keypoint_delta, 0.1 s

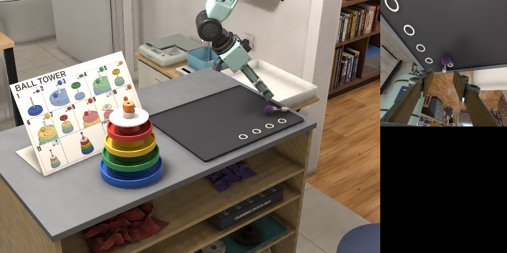R 281 919 1857, 62 77 13, -22 2 97, 56. Base. Camera 1888, 1 50 87, 100 -1 0

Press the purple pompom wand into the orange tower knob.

R501527500502499506500497506 B500500500
